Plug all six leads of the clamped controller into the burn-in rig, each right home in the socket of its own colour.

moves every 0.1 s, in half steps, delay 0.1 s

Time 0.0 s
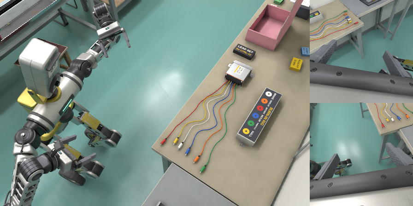C558 R420733348555557561575499434110e353760295 L444729465533550420406528478110e422768537

hold
R500496500 L500496500
R500488500e500488500 L500488500e500488500
R500476500e497474500 L500476500e500476500
R500464500e500464500 L500464500e500464500
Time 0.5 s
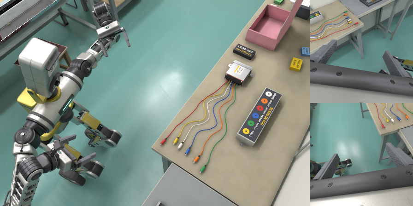C558 R420731348555557561575499434110e353759295 L444727465533550420406528478110e422767537

R500454500e506458500 L500454500e498454501
R500448500e506452500 L500448500e498448501
R500450500e503452500 L500450500e500450500
R500452500e500452500 L500452500e500452500
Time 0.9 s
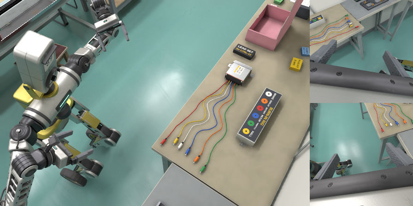C558 R420720348555557561575499434110e354748296 L444715466533550420406528478110e422754537

R500452500e500452500 L500452500e500452500
R500454500e500454500 L500454500e500454500
R500456500e500456500 L500458500e500458500
R500458500e500458500 L500458500e500458500
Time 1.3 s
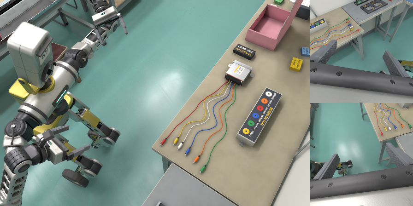C558 R420711348555557561575499434110e354740296 L444707465533550420406528478110e422747537

R500458500e500458500 L500458500e500458500
R500462500e497460500 L500462500e500462500
R500466500e497464500 L500466500e500466500
R500468500e500468500 L500468500e500468500
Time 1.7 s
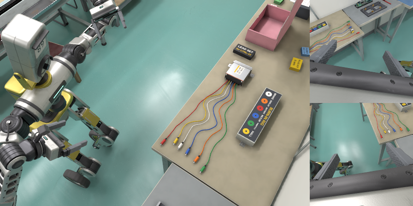C558 R420702348555557561575499434110e354731296 L444698465533550420406528478110e422738537

R500466500e503468500 L500466500e500466500
R500466500e503466500 L500464500e500466500
R500462500e500460500 L500460500e500462500
R500462500e494458500 L500464500e502464499
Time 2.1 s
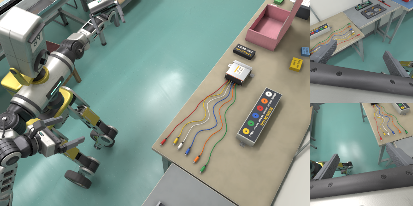C558 R420695348555557561575499434110e354724296 L444690466533550420406528478110e422730537

R500470500e492466499 L500472500e503474497
R500484500e494480500 L500484500
hold
hold
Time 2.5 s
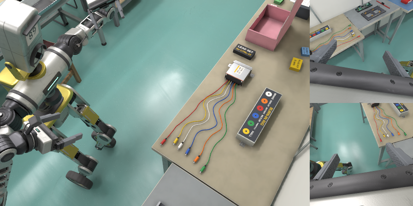C558 R420690348555557561575499434110e353717295 L444686466533550420406528478110e422725537

hold
hold
hold
B502500500
B510500500
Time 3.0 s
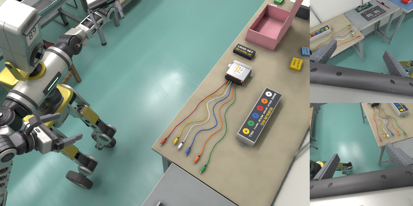C558 R420690348555557561575499434110e353717295 L444686465533550420406528478110e423725537

B523500500
B536500500
B547500500
B555500500
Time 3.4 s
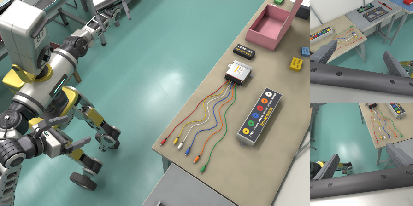C558 R433690342555557561575499433110e366717290 L456685460534550420407528478110e435725531

B561500500
B564500500
B565500500
B562500500
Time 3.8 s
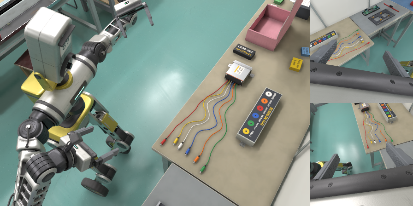C558 R454690333555557561575499434110e384717282 L478686450533550420406528478110e453725523

B557500500
B549500500
B540500500
B529500500
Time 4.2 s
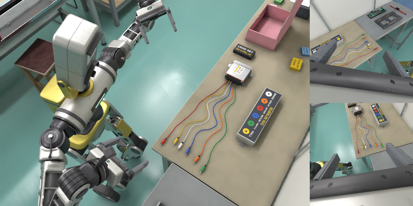C558 R476690323555557561575499434110e407717271 L500686441533550420406528478110e476725513

B516500500
B504500496
B499500484
B499500468
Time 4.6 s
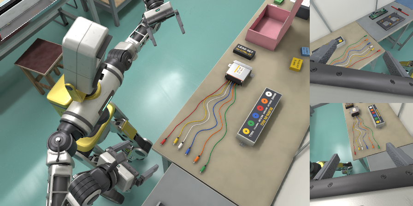C558 R480690320555557560574499433110e414717268 L505686438533550420406528479110e484724509

R500500497 L503500497 B500500461
B501500468
hold
R501500502 L500500503
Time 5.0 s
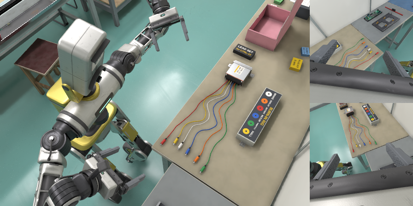C558 R472690314561557555567499426110e401717269 L509685428525550417405528488110e494724502

hold
hold
R500500500
hold
hold
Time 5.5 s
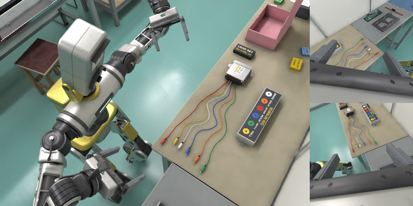C558 R473690314561557555568499426110e401717269 L509685429525550417405528488110e494725502

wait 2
L502502499500500503500
L504504499498498507500
L511506498498494513500
L516510497496490520500
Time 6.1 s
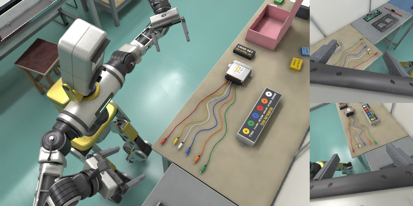C558 R473690314561557555568499426110e401717269 L509686429524550417404524487110e494725502

L519516494494488526500e509514492
L525522492493486532500e514518488
L528526489493484538500e512516487
L529530485492480543500e511518488
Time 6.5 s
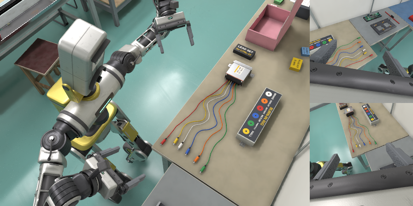C558 R473690314561557555568499426110e401717269 L515691427521552417403499475110e496728500

L533534483494478548500e515518484
L534538479495476552500e517520483
L535544473496476556500e517520483
L532548467497474561500e520524477
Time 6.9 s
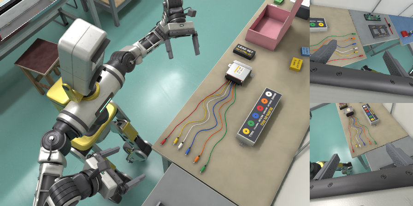C558 R473690314561557555568499426110e401717269 L522699422514556418416463460110e500733497

L531552460500472561500e525522471
L528556455504472563500e526522469
L524560451505472564500e525522468
L520562446508470564500e527518464
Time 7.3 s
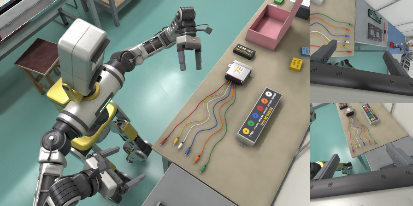C558 R473690314561557555568499426110e401717269 L527709414504561421446435447110e504736492

L513564441514468562500e527516464
L506566439518468561500e528512462
L500566439521468558500e529510460
L496566437523468554500
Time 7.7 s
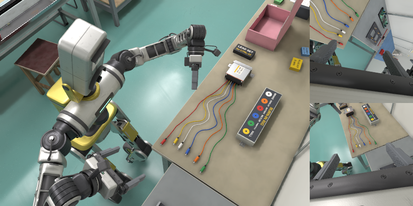C558 R473690314561557555568499426110e401717269 L530723402492568427493427432110e510739484

L492566438526468549500
L487564442529468543500
L483562446531466539500e524496458
L481560450531466534500e523490462
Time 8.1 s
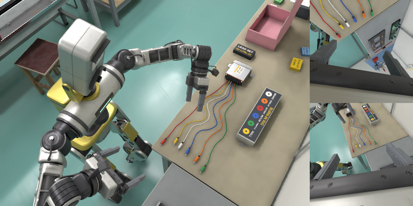C558 R473690314561557555568499426110e401717269 L527738387482579441538450422110e517741472

L479558457532468528500e521490463
L480556462531470524500e520488462
L483552467531470518500e518486463
L483548475530472514500e515488469
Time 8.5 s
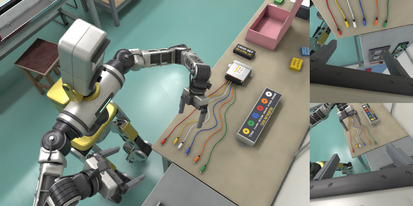C558 R473690314561557555568499426110e401717269 L523750379479587456562478425110e521738464

L484544482526474509500e512490471
L487538485522476507500e510490475
L490532488520480504500e509492479
L492526491517484504500e509488479
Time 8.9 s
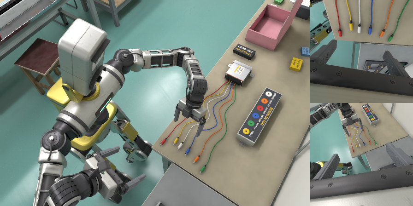C558 R473690314561557555568499426110e401717269 L520758376480592468574493433110e523737460

L495522494514486501500e505494485
L496516495510490499500e504496489
L497510497506494500500e502498493
L499504498503496500500e502496499
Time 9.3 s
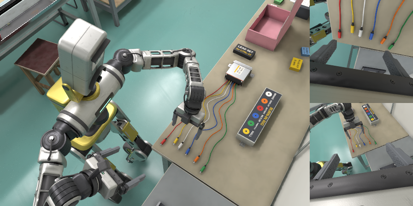C558 R473690314561557555568499426110e401717269 L519762374482595475580499440110e524735456

hold
hold
hold
L500510500495500504460
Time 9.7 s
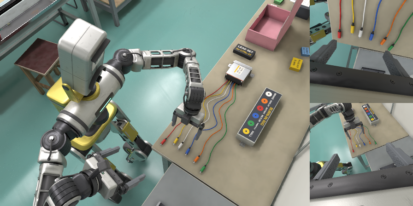C558 R473690314561557555568499426110e401717269 L519763374482595475581500441110e524734456

L497520500490500506460
L495532497485500510460
L492540497484500512460
L493544495482500513469
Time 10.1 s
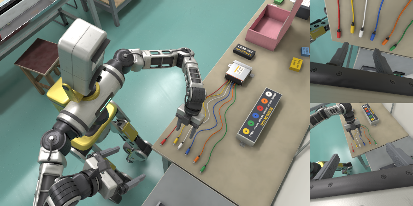C558 R473690314561557555568499426110e401717269 L518768374477592468581500441044e523737459

L493542495482500513500
L495534497485498510500
L496524498488498508500
hold
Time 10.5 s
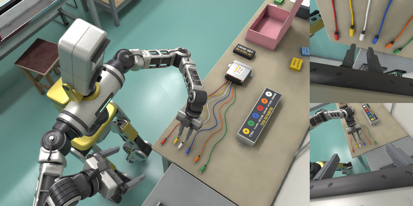C558 R473690314561557555568499426110e401717269 L517776373469585457581500442027e519743465

hold
L499500498
hold
hold
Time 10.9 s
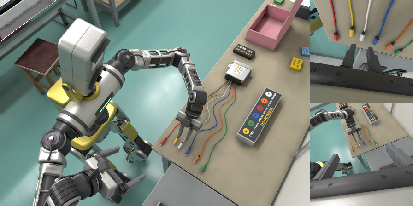C558 R473690314561557555568499426110e401717269 L517777373469584456581500442027e518744466

hold
L495514494
L491528489
L490542485
L491544487
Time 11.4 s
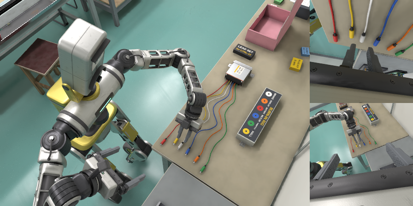C558 R473690314561557555568499426110e401717269 L516780372469584456581500442027e518745466

L492542488
L495534494
L497524497
L499514498
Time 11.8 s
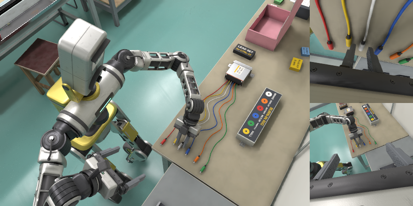C558 R473690314561557555568499426110e401717269 L514789369469584456581500442027e516749464

hold
hold
L500502500500500500473
hold
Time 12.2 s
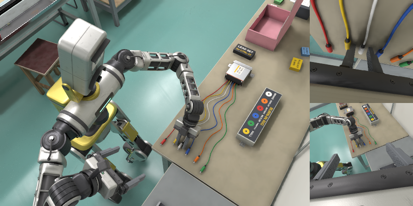C558 R473690314561557555568499426110e401717269 L514790369469584456581500442027e516750464

hold
hold
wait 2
L505492503500504494500
L511478509502508487500
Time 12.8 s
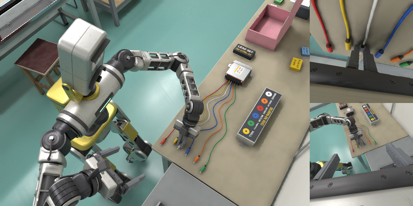C558 R473690314561557555568499426110e401717269 L514789369469584456581499441011e516749464

L521464521504512480500
L531456536506516476500
L547450552508518472500
L560450564508520472500
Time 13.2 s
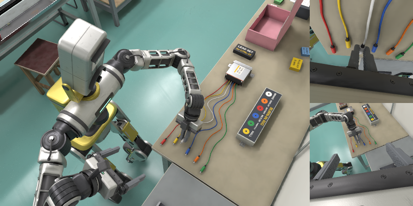C558 R473690314561557555568499426110e401717269 L521781377480590462573488432011e518743467

L567454572508520472500
L571460576506518474500
L575464575506518474500
L578468575506518474500
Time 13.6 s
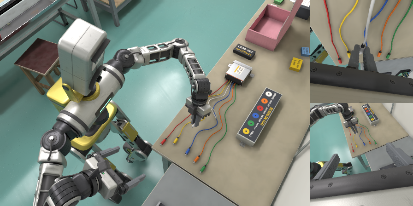C558 R473690314561557555568499426110e401717269 L534772390492594468561479423011e517736474

L579472574508516475500
L579474574506516476500
L584476573505516475500
L585478572506516474500
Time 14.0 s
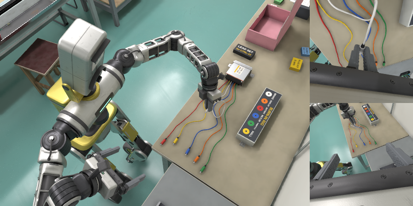C558 R473690314561557555568499426110e401717269 L551766406505596472546473415011e514730482

L587482568506518474500
L589482566506518474500
L593484565506518474500
L595486561506518471500
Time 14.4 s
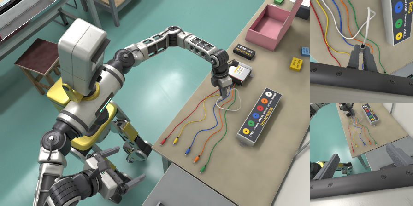C558 R473690314561557555568499426110e401717269 L570762421520595475529469409011e511727486

L595490555508520469500
L594492551508520469500
L592496542508522469500
L588500532507522468500
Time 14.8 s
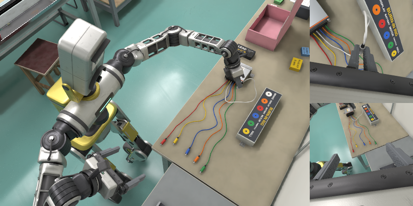C558 R473690314561557555568499426110e401717269 L590760433536590475509470405011e511727486

L584502521507520468500
L578504514507520468500
L572506504507522468500
L566508496507522468500
